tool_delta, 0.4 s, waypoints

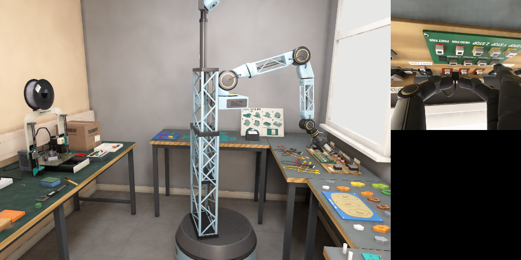R 955 560 1815, 67 74 3, 4 -8 100, 9, tips 0 -18 159, 30 94 177, 0 14 161, -30 90 178. Base. Camera 635, 0 21 98, 100 0 0

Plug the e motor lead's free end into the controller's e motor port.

R507496510502499500491t500510494i500501499m500484491r500504498 B500500500
